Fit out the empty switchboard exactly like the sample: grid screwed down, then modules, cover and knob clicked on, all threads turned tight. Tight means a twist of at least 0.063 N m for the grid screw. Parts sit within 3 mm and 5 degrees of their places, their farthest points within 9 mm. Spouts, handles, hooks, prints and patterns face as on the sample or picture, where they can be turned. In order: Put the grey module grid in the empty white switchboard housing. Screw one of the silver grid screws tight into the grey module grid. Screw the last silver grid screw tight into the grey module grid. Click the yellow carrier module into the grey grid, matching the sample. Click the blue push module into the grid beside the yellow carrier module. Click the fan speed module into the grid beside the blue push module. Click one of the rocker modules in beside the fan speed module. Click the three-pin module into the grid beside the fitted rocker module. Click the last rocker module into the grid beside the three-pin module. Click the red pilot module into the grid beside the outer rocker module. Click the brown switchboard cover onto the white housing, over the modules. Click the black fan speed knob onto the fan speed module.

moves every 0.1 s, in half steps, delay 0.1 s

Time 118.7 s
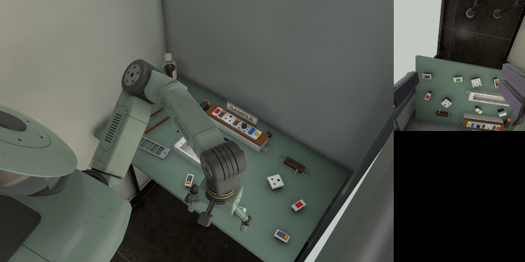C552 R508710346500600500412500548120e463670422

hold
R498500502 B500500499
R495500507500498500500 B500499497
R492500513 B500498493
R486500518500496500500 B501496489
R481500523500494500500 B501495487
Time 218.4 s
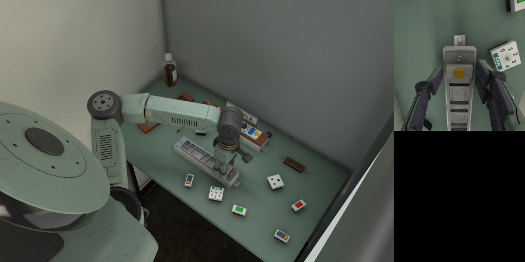C552 R520766415500600500438500422058e430704427

hold
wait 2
R500490500
R498480502500498500504
R483470513502490500500
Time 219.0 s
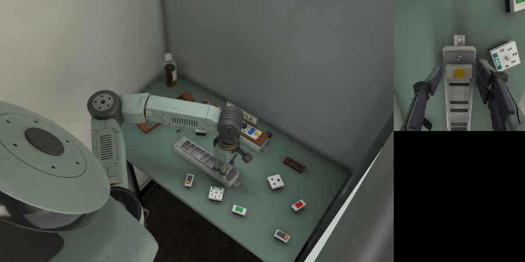C552 R520765415500600500438500422058e430703427

R465466526502482500500
R441472542500470500500
R422482557498458500500
R412486565500452500500
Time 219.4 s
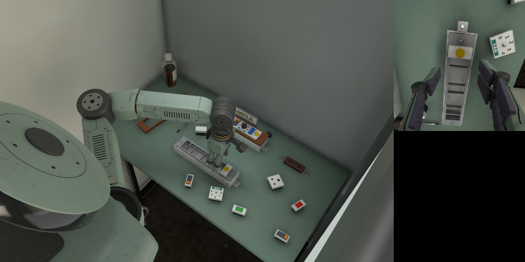C552 R512759420500600500449500414062e422700424

R405486570500448500500
R403486569500446500500
R403486569500446502500
R405486570500448502500
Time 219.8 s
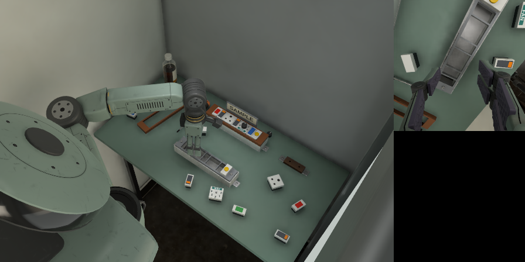C552 R492756435501600500486500401062e403699416

R405486570500448500500
R405486570502448500500e456498465
R403486569502446502500
R403486569500446502500
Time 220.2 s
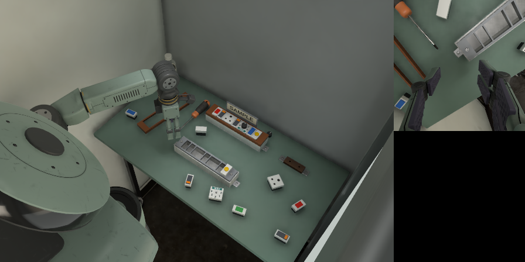C552 R471752451501600500526500403062e392698407

R403486569500448502500
R405486570502448500500
R405484570502448500500
R410486566502450500500
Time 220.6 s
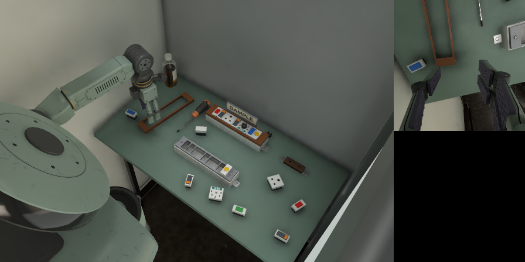C552 R450749466501600500562499422062e387696402

R419490560502456502500
R439500545500466502500
R457510533500476502500
R478520518502486500500
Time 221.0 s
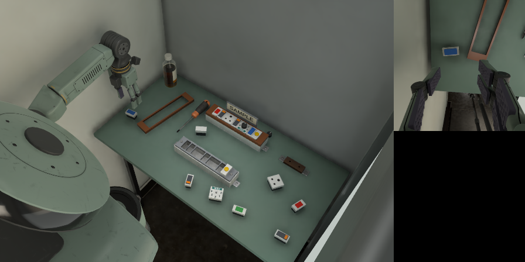C552 R431748480500600499586499448062e387696402

R493522507
hold
R502504500
hold
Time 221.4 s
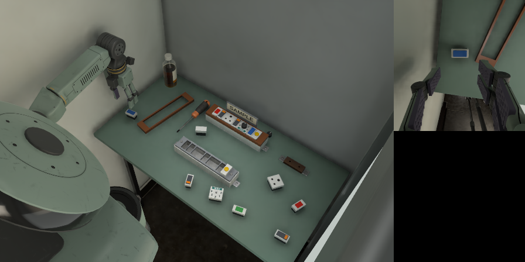C552 R429751481500600500588500452062e386697402

hold
R500508500
R500518500
R500534500
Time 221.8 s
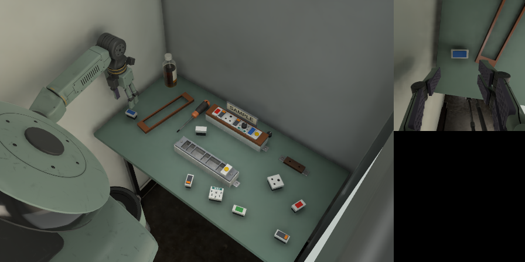C552 R429752481500600500588500452062e386698402

R502542500
R502542500
R500538498
R500532498
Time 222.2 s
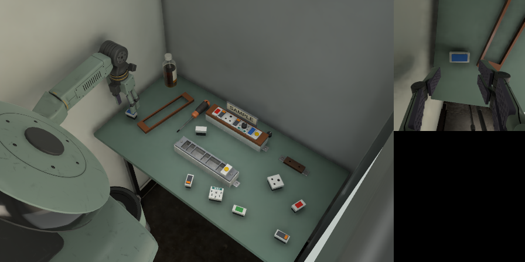C552 R430760481500600500588500452062e386701402

R500532500
R500534500
R500532500
R500526500
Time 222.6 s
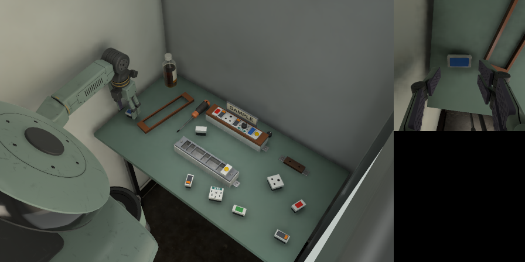C552 R430767481500600500588500452062e385705403

R500520500
R500512500
hold
hold
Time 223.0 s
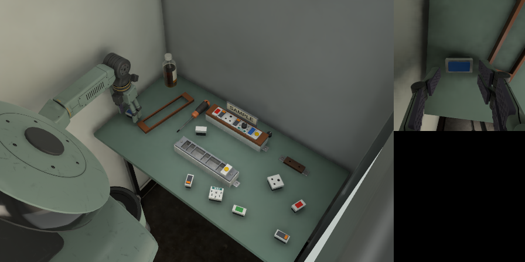C552 R430772481500600500587500452062e385707403

R500498500500500500469
hold
hold
hold
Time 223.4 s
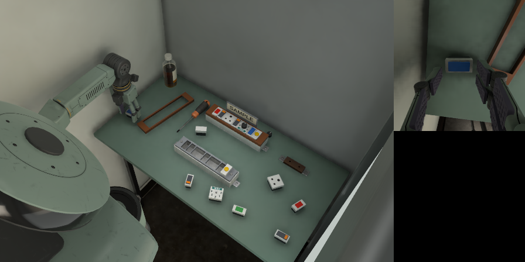C552 R430772481500600500587500452048e385707403

hold
hold
hold
hold
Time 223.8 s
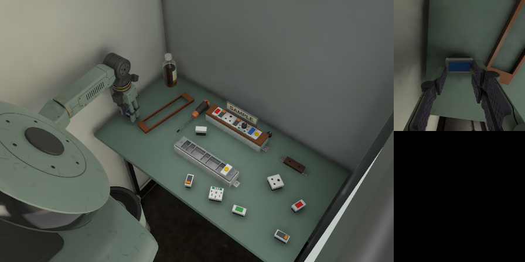C552 R430772481500600500587500452042e385707403

hold
hold
hold
hold
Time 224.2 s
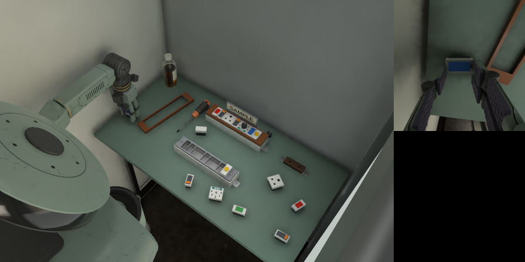C552 R430772481500600500587500452041e385707403

R500492500
R500480500500502500500
R507460495500506502500
R519448487500510502500
R540454471500522500500
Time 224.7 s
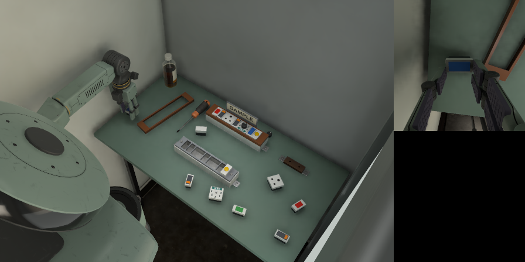C552 R431765481500600500586501449041e385703402

R561466455498536500500e499490496
R578480441498548500500
R589488437498554500500
R592490434498556500500
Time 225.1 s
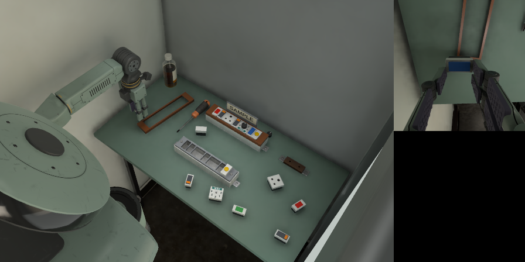C552 R443759472500600500571500430041e385701402

R594492432498556500500
R594492432498554498500
R594492432500556498500
R594492432500556500500
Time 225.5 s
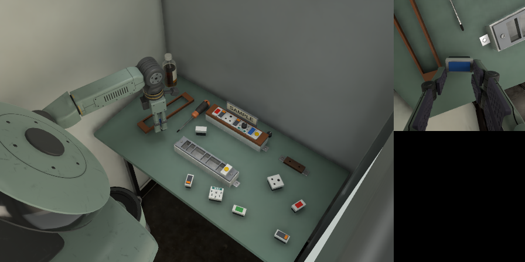C552 R463757457499600500536500407041e389700405

R594492432498554500500
R594492432498556500500
R592490434498556500500
R594490432498556498500
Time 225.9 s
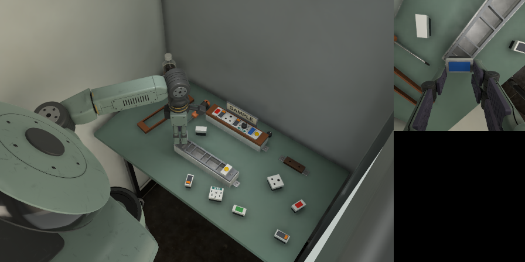C552 R486755440499600500488500401041e402698415

R590492435498554498500
R587492437500552498500
R577494445500544500500
R561504457500534500500e556510525
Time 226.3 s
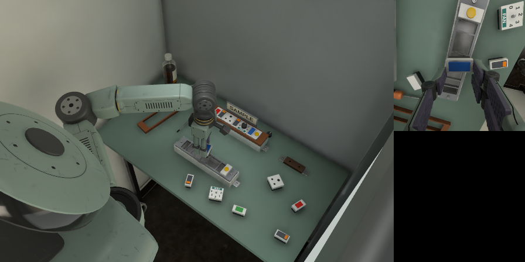C552 R506753426500600500450500413041e418697422

R540516471498524500500
R521522484498514498500
R507520495
R500510500
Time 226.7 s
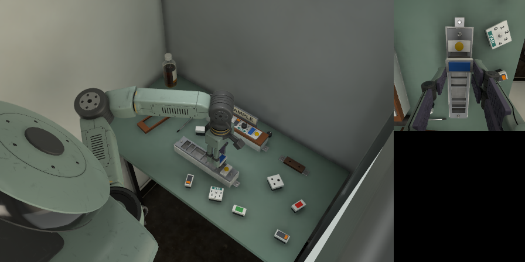C552 R513756420500600500437500422041e423700424

R500504500500500500500
hold
hold
R498506500
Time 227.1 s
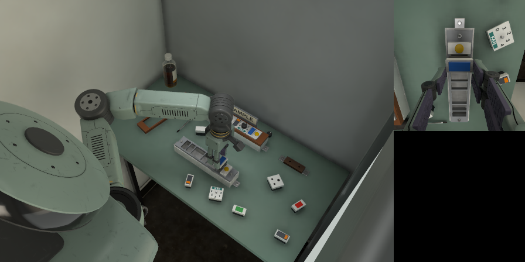C552 R513758420500600500437500422041e423701425

R498514500
R500520500
R500522500
R500524500
